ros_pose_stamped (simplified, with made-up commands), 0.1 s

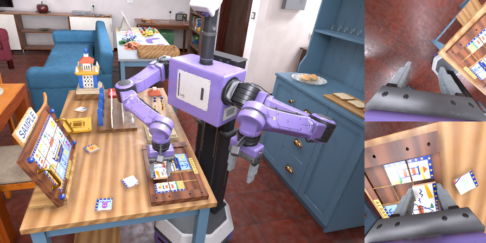R 430 126 55, 0 0 -100, 84 -54 0, 55. L 339 420 192, 0 0 -100, -4 -100 0, 67. Base. Camera 979 725 733, -65 -59 -48, -70 71 6
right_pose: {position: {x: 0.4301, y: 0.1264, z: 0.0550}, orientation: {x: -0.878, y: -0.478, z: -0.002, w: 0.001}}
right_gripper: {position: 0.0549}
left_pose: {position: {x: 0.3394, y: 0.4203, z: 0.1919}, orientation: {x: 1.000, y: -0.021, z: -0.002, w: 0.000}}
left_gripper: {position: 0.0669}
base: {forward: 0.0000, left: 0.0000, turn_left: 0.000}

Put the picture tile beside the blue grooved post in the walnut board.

right_pose: {position: {x: 0.4292, y: 0.1266, z: 0.0478}, orientation: {x: -0.879, y: -0.478, z: -0.001, w: 0.000}}
right_gripper: {position: 0.0451}
left_pose: {position: {x: 0.3394, y: 0.4203, z: 0.1918}, orientation: {x: 1.000, y: -0.021, z: -0.002, w: 0.000}}
base: {forward: -0.0001, left: 0.0000, turn_left: 0.000}
